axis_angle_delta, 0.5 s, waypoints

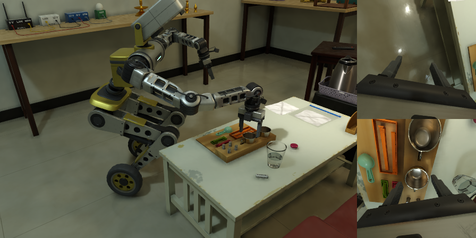R 581 -186 84, -1 -1 -100, 90 -43 0, 74. L 356 329 173, 34 0 -94, 23 -97 8, 74. Base. Camera 491 -1382 780, -18 86 -47, 98 19 -3

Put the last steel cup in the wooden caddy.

right position: -6.9 -0.5 9.5; rotation: 0.35 0.93 -0.05 0.1
